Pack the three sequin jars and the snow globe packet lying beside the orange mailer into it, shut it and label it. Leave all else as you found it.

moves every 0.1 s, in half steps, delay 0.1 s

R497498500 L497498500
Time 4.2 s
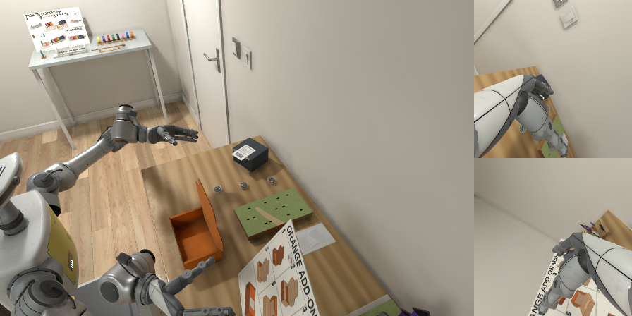C541 R485652326593488535535501406104t509490633i525612635m507613635r489613631e441740306 L446666475586500449453463420104t509510633i525388635m506387635r489387631e348708533

R497496500 L497496500
R497490500e499496501 L497492500e501496499
R497484500e499488501 L497486500e500490500
R497478500e499482501 L497478500e500482500
R497472500e500478500 L497472500e501476499
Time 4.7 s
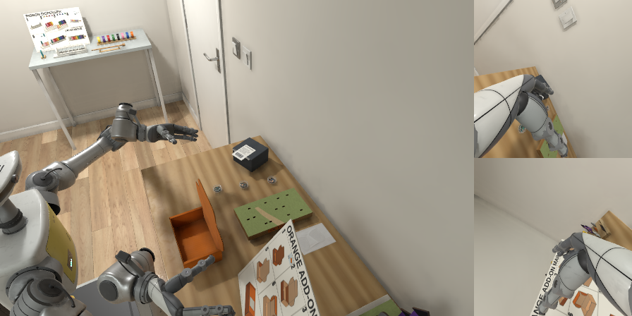C541 R485650326593488535535501406104t509490633i525612635m507613635r489613631e441738306 L446664475586500449453463420104t509510633i525388635m506387635r489387631e348706533

R497464500e500470500 L499466499e501468499
R497460500e499464501 L497460500e501464499
R497454500e499458501 L497454500e501458499
R497448500e501454501 L497450500e501454499
R497444500e506448503 L497444500e504450499
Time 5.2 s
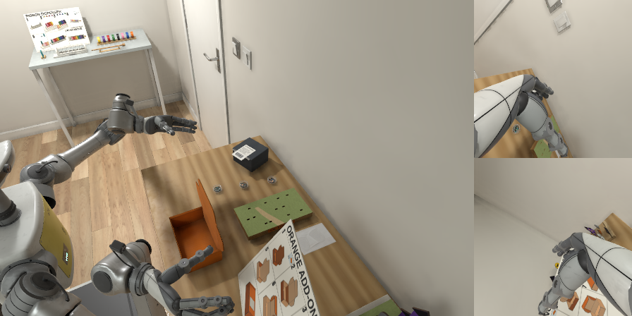C541 R485639326593488535535501406104t509490633i525612635m507613635r489613631e441728306 L446653475586500449453463420104t509510633i525388635m506387635r489387631e348697533

R497450500e503454503 L497450500e503456500
R496454499e500460503 L497454500e501460499
R496454499e499458501 L497454500e501458499
R497454500e500458500 L497454500e500458500
R497456500e500460500 L497456500e501460499
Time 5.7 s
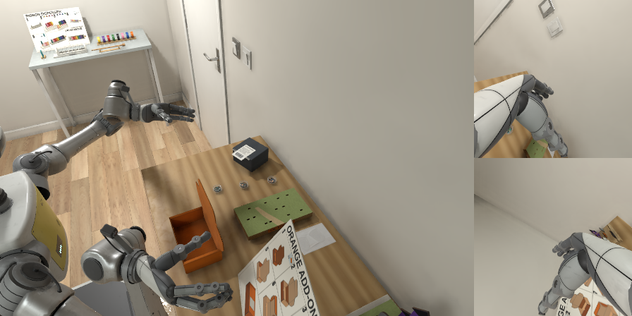C541 R485626326593488535535501406104t509490633i525612635m507613635r489613631e442715306 L446640475586500449453463420104t509510633i525388635m506387635r489387631e348684532

R497458500e499464501 L497458500e501462499
R497456500e499462501 L497456500e501460499
R497454500e499460501 L497454500e501458499
R497452500e500458500 L497452500e501458499
R497452500e500456500 L497452500e501456499
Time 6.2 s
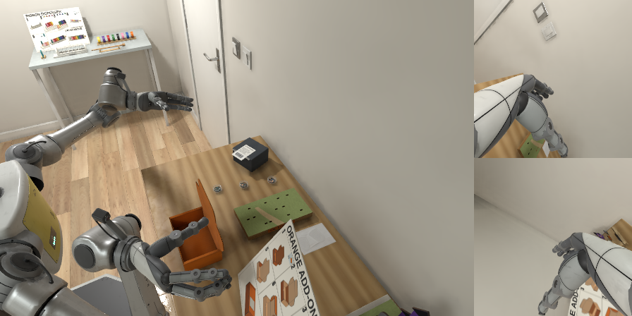C541 R485614326593488535535501406104t509490633i525612635m507613635r489613631e442703306 L446629475586500449453463420104t509510633i525388635m506387635r489387631e348672532

R497456500e499460501 L497456500e500458500
R496456499e499460501 L497456500e500460500
R496456499e499460501 L497456500e501460499
R497452500e501458501 L496454499e501458499
R497456500e501460501 L496456499e501460499
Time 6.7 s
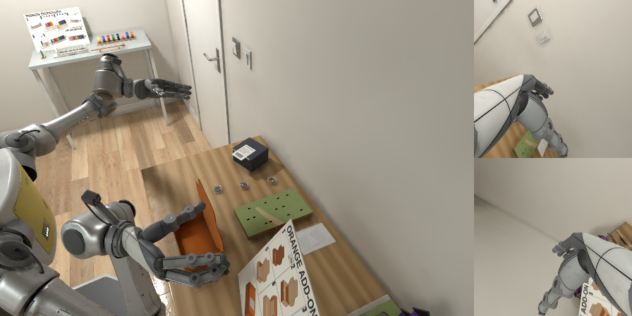C541 R485602326593488535535501406104t509490633i525612635m507613635r489613631e442691306 L446617475586500449453463420104t509510633i525388635m506387635r489387631e348660533

R497462500e499466501 L497462500e501466499
R497458500e499464501 L499460501e501464499
R497452500e500458503 L497454500e501458499
R496452499e501456501 L496452499e501456499
R496460499e497464500 L496458499e501464499
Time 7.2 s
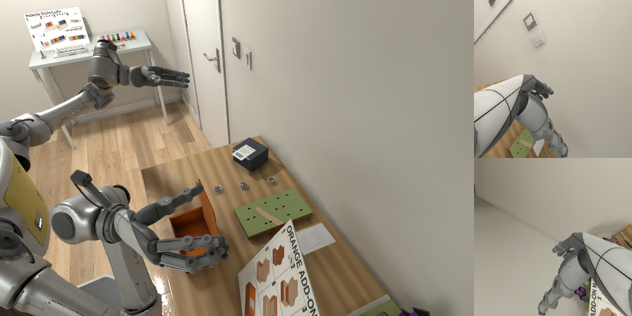C541 R485591326593488535535501406104t509490633i525612635m507613635r489613631e442680306 L446605475586500449453463420104t509510633i525388635m506387635r489387631e348649533

R497460500e497464500 L497458500e501464499
R497456500e499460501 L497456500e500460500
R497454500e500458503 L497456500e500458500
R497452500e501456501 L497454500e501458499
R497458500e499462501 L497458500e501462499
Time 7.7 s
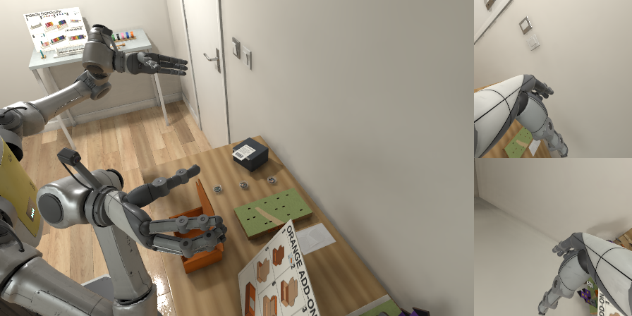C541 R485579326593488535535501406104t509490633i525612635m507613635r489613631e442668306 L446594475586500449453463420104t509510633i525388635m506387635r489387631e348637533

R497458500e499462501 L497458500e501462499
R496454499e500460503 L497456500e501460499
R494454500e499460501 L497456500e501460499
R496452501e500458500 L497452500e501458499
R497454500e499458501 L496454499e501458499
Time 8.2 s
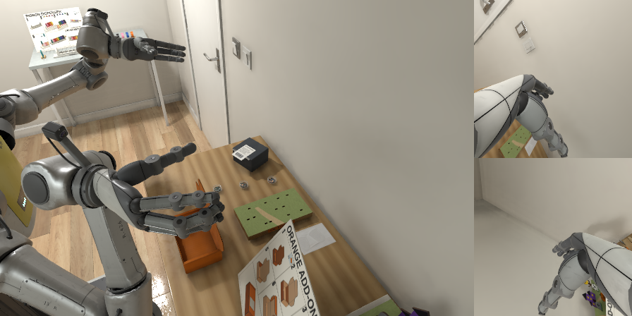C541 R485568326593488535535501406104t509490633i525612635m507613635r489613631e442657306 L446582475586500449453463420104t509510633i525388635m506387635r489387631e348626533

R497454500e499460501 L496454499e500458500
R496456499e497462500 L497456500e500460500
R496460499e496466499 L497460500e500464500
R497466500e494472500 L497466500e497468500
R497474500e496478501 L497474500e500476500
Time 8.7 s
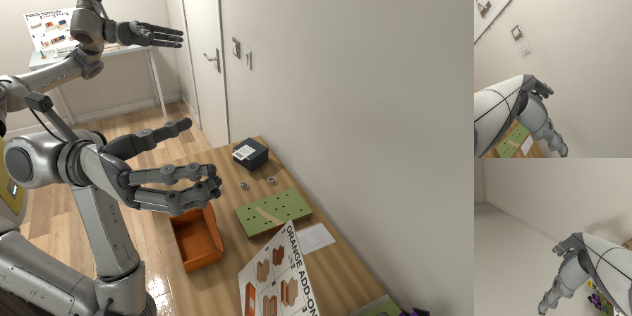C541 R485557326593488535535501406104t509490633i525612635m507613635r489613631e441645306 L446571475586500449453463420104t509510633i525388635m506387635r489387631e348614533

R496480501e499484501 L497482500e501486501
R497486500 L496488499
hold
R497496500
L497496500
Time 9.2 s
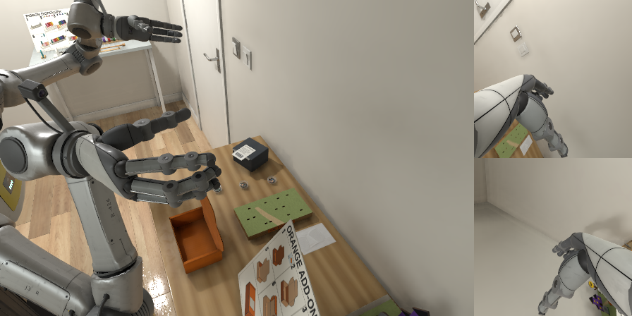C541 R485553326593488535535501406104t509490633i525612635m507613635r489613631e441641306 L446568475586500449453463420104t509510633i525388635m506387635r489387631e348610533

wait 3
Li499500500m500507500r500502500
Li496500500m499528494r499521500
Li493500500m499554474r499555485
Li493500500m500555451r500563458
Lm501533458r501544444
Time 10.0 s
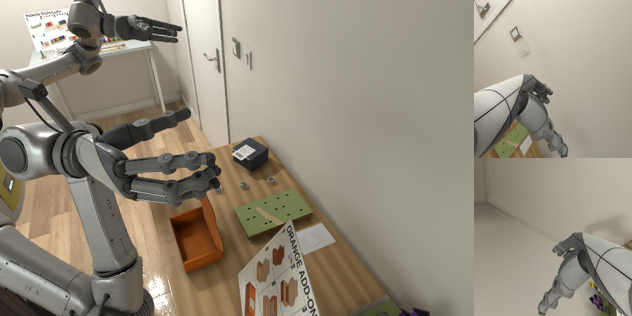C541 R485553326593488535535501406104t509490633i525612635m507613635r489613631e441641306 L446568475586500449453463420090t509510633i521388635m506419627r488413630e348610533

Lm501511476r502515458
Lm501502492r501502481
Lm500501494r501500494
hold
hold
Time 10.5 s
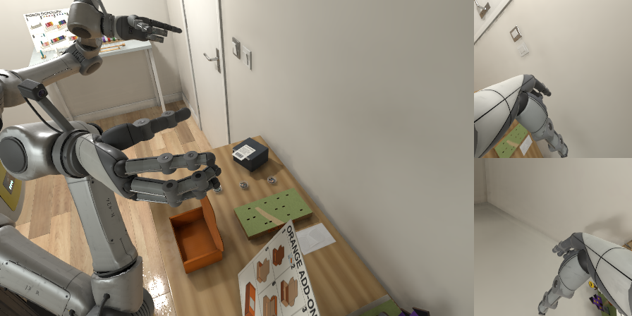C541 R485553326593488535535501406104t509490633i525612635m507613635r489613631e441641306 L446568475586500449453463420073t509510633i517388634m507453583r489457573e348610533

hold
L496502496494502500500
L495512485486508500500e499516499
L494524469472516501500e493524499
L492532456455522504500e490532499
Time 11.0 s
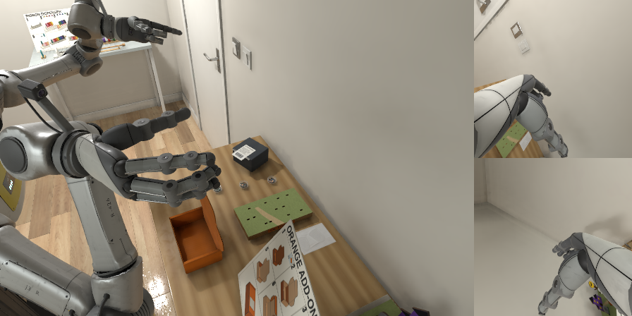C541 R485553326593488535535501406104t509490633i525612635m507613635r489613631e441641306 L446569473585497447451459423073t509510633i517388634m506453580r490457572e348611532

L486540445439528508500e489548497
L478544440424532510500e483560495
L470542438407534516500e474570495
L464536443390536522500e470578491
L457526456373536531500e463586487
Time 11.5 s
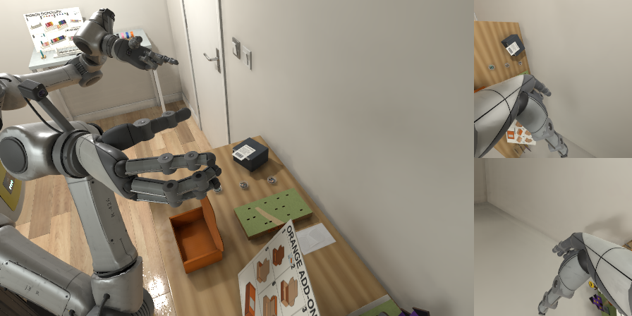C541 R485553326593488535535501406104t509490633i525612635m507613635r489613631e441641306 L442578458572467439443422475073t509510633i517388634m506453580r490457572e344624532

L454518475361536538500e456590482
L458514501348534545500e447592480
L467514532340532551500e440596473
L479522563331528554500e437596464
L490540591324524556500e431600456
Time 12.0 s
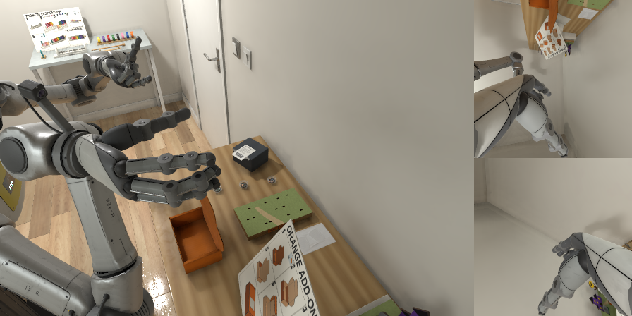C541 R485553326593488535535501407104t509490633i525612635m507613635r489613631e441641306 L432583457580441488481456588073t509510633i517388634m506453580r490457572e331646528

L498566612323520554500e430602446
L501596626321512550500e428600439
L497626630324502544500e425588436
L493660626330492542500e424574438
L480682614339480537500e425562439
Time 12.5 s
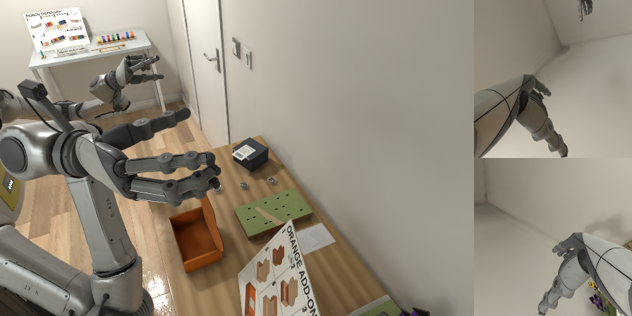C541 R485553326593488535535501407104t509490633i525612635m507613635r489613631e441641306 L432607489597510522481589541073t509510633i517388634m506453580r490457572e310667517

L464696595354470534500e428550445
L449698573370464531500e433538449
L440690551387460531500e441530454
L433674532404458530500e450522460
L432648515423462526500e460516467
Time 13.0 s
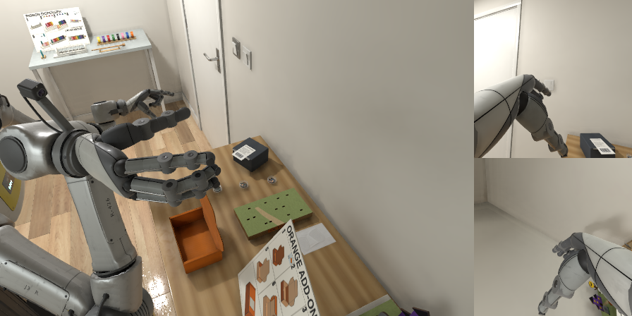C541 R485553326593488535535501406104t509490633i525612635m507613635r489613631e441641306 L422659511584554497464552423073t509510633i517388634m506453580r490457572e289679503

L439620505440466522500e468512472
L450588500458474518500e480506481
L466554498476482513500e490502490
R497498500 L483526498489492509500
hold
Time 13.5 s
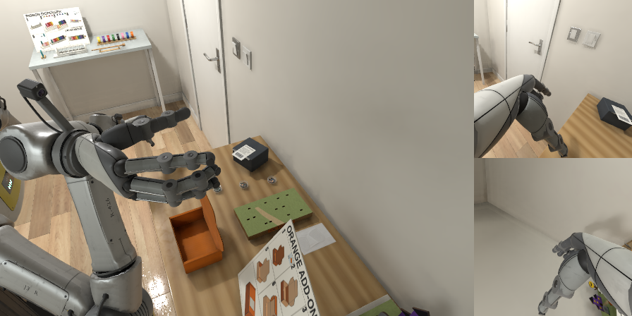C541 R485553326593488535535501406104t509490633i525612635m507613635r489613631e441641306 L408688512577563488484502401073t509510633i517388634m506453580r490457572e280681496

hold
hold
hold
hold
L497498500
L496496501
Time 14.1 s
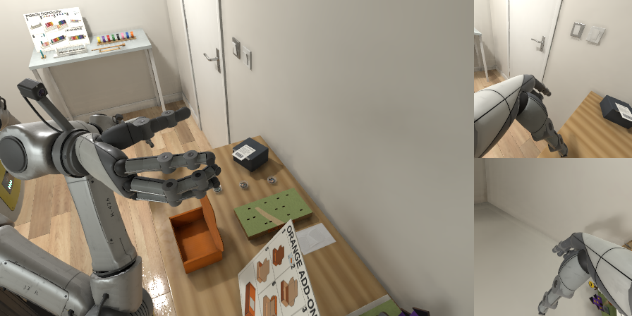C541 R485553326593488535535501406104t509490633i525612635m507613635r489613631e441641306 L407690512575565488484500401073t509510633i517388634m506453580r490457572e280681496

hold
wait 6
Rm500499500
Ri497500500m499484499r500491501
Ri494500500m498457486r499460495
Ri493500499m499442461r500434467
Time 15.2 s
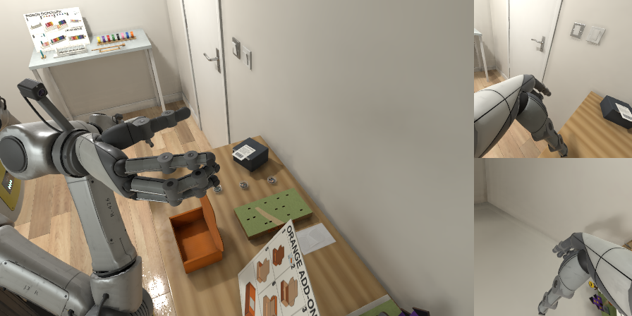C541 R485553326593488535535501406101t509490633i523612635m506602635r489607632e441641306 L407689512575565488484500401073t509510633i517388634m506453580r490457572e280681496

Ri494500499m501455450r500445446
Rm502479462r502473452
Rm501495482r501496473
hold
Rr500500495
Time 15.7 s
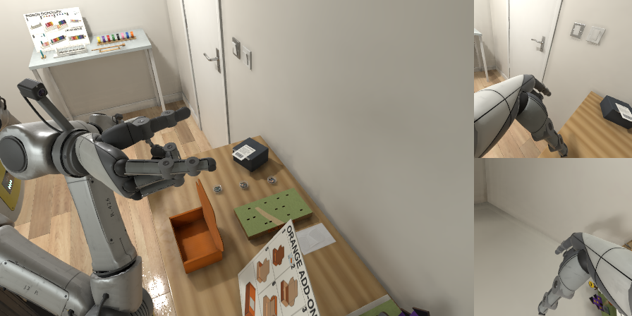C541 R485553326593488535535501406074t509490633i516612634m507547581r489543575e441641306 L407689512575565488484500401073t509510633i517388634m506453580r490457572e280681496

hold
hold
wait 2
B502499500
B509493498
L499500499 B520485494
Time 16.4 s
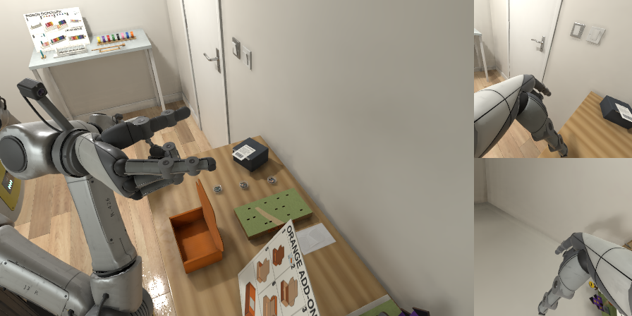C541 R485553326593487535535501406074t509490633i516612634m506547581r489543571e441641306 L407689512576564488484500401073t509510633i517388634m506453580r490457572e280681496

B532476491
B540470490
B544467489
B542468489
B536473490
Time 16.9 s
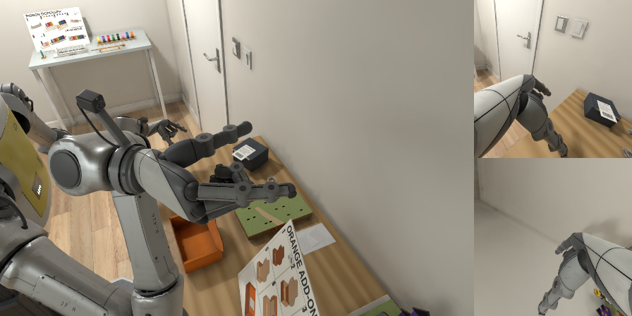C541 R509554315594488531532502405074t509490633i516612634m506547581r489543571e460641298 L437690504575565485481500402073t509510633i517388634m506453580r490457572e305681493

B527480492
B514490496
hold
hold
hold
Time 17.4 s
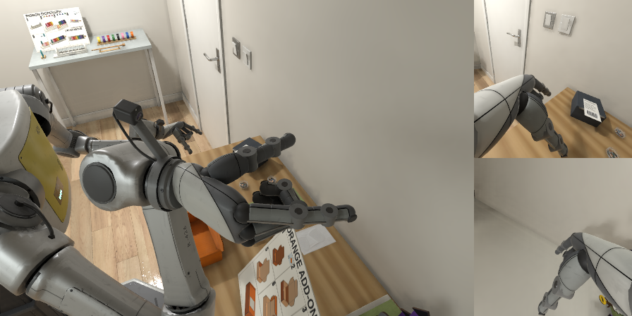C541 R517553309595487530530501405074t509490633i516612634m506547581r489543571e473641292 L450689500575565484479500402073t509510633i517388634m506453580r490457572e321681490

hold
hold
hold
hold
hold
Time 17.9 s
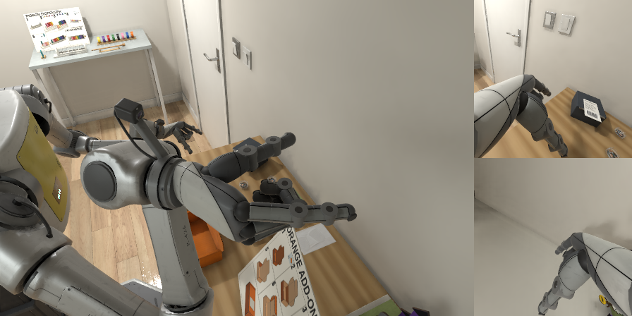C541 R518554310595488530530502405074t509490633i516612634m506547581r489543571e472641292 L450690500575565484479500402073t509510633i517388634m506453580r490457572e322681491

hold
hold
hold
hold
hold
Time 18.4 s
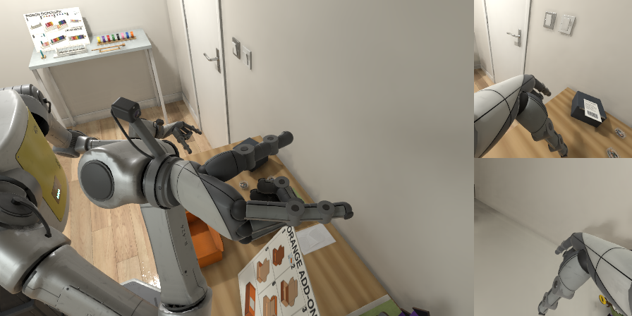C541 R518553310595488530530501405074t509490633i516612634m506547581r489543571e472641292 L450689500575565484479500402073t509510633i517388634m506453580r490457572e322681490

hold
hold
hold
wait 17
L507510481501508501500t501497501i500506502
L516520460501516504500t501493501i500510502
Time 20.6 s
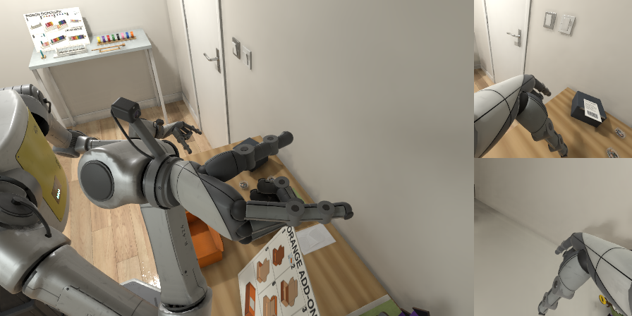C541 R518553310595488530530501405074t509490633i516612634m506547581r489543571e472641292 L450689500575565484479500402073t509510633i517388634m506453580r490457572e322681490

L524530443503522506500t502490501i500512501
L531536433503528506500t502490500i500511500e528500508
L534540427502530507500t502491499i500509499e533498512
L531540427503530508500t502491500i500509500e537500511
L530538429503530506500t501496500i500504500e538500509
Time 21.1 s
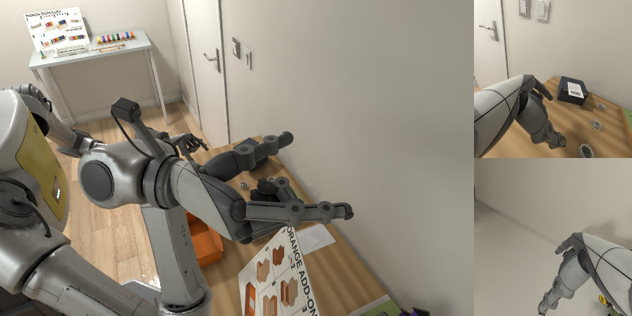C541 R518553310595488530530501405074t509490633i516612634m506547581r489543571e472641292 L457699484566569471459501409052t511497634i517404636m506453580r490457572e328682491

L530534434503528506500t501495500i500503500
L522526449500520506500t499500500i499500500
L513516466500514503500t500491500i500510500m500500499r500499499
L504508484501508501500t500499500i500501500m500499500r499500500
L499502496t500499500i500502500
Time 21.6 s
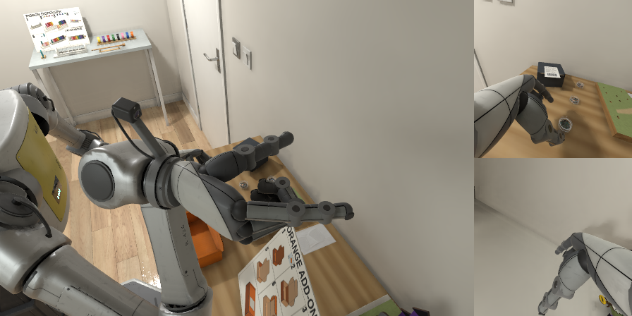C541 R518553310595488530530501405074t509490633i516612634m506547581r489543571e472641292 L464707468555573460441500420042t512490634i516411636m506453580r490457571e336683492

Lt500501500i500495500
hold
Li500498500
hold
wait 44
L482498513500510500500
